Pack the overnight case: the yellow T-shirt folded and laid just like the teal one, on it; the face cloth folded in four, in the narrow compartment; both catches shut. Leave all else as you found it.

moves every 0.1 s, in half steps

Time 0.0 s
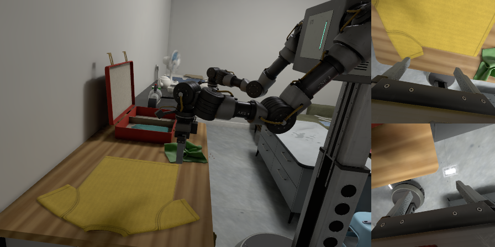C518 R549596656500600500509500600110e607552606 L504591447500600500509500600110e578548448

R500500500500500500460 L500500500500500500460
R498500490500496500460 L502500504500496500460
R497502474500488500460 L504502510500488500460
R497504460500482500460 L505506516500482500460
R496504454500478500460 L507506518500478500460
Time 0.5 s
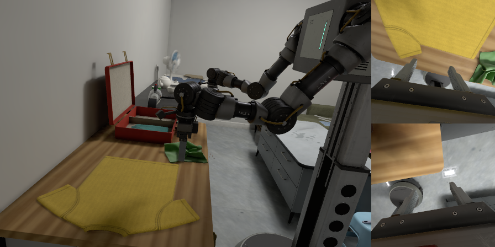C518 R549596650500600500499500600073e608553603 L505592449500600500499500600071e579548448

R496504448500476500460 L507506520500476500460
R494504444500474500467 L509508524500474500468
R494504440500470500500 L509508524500470500500
R492506436500468500500 L509508526500468500500
R492506430500468500500 L509508528500468500500
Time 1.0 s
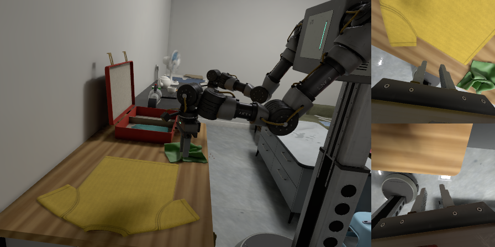C518 R547598634500600501473499596032e611557594 L507594456500600500472500596032e582550450

R492506428498466500500 L511510528500468500500
R492506426498464500500 L511510528500466500500
R490506426500466500500 L511508530500464500500
R493506424500464500500 L511508532500464500500
R493506422500462500500 L511510532500464502500
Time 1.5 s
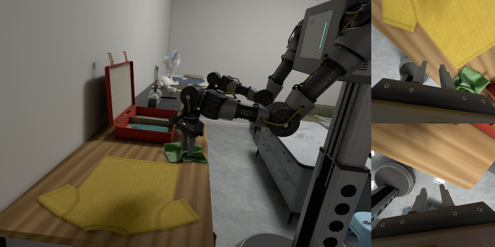C518 R545599614500600500443500582032e614560584 L510597464500600500443501582032e585552452

R491506422500464500500 L511510532500464502500
R491506422500464500500 L513510532502462500500
R493508422498462500500 L511510532502462500500
R493508424498462500500 L511510532500464500500
R491506424500464500500 L511510530500464500500
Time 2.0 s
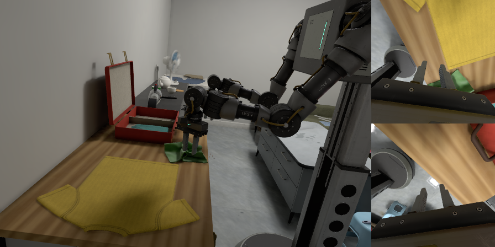C518 R542601593500600500418500558032e616561575 L513599472500600500418500558032e588553454

R490506426500466500500 L511510530500464500500
R492506428498466500500 L511508528500466500500
R494506432498468500500 L509508528500468500500
R492504434500470500500 L509508526500470500500
R492504440500472500500 L509506524500472500500
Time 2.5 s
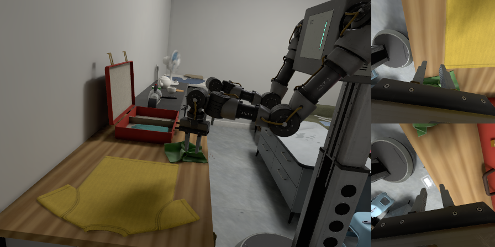C518 R540602575500600500405500531032e616561568 L515602480500600500405500530032e589554456

R494504444500472500500 L509506524500474500500
R496504448498474500500 L507506522500476500500
R494504452498478500500 L507506520500478500500
R493504458500480500500 L505506518500480500500
R497502472500486500500 L504504510500486500500
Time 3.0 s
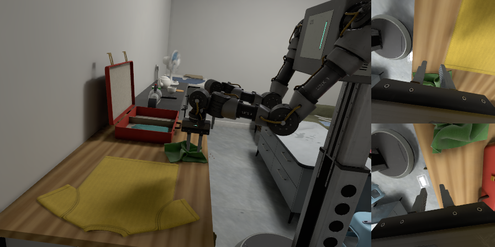C518 R539604562500600500400500510032e614561564 L517604485500600500400500510032e590554458

L502500504
hold
hold
L500500500
B500500504
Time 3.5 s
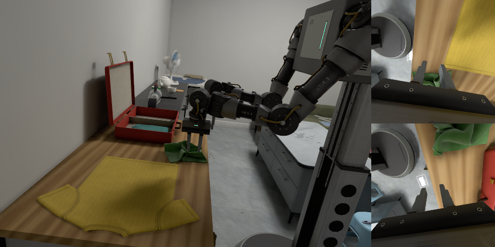C518 R539604561500600500400500508032e614561564 L517604485500600500400500509032e590554459

B500500513
B500500526
R500500496 L500500496 B500500540
B500500552
B500500561
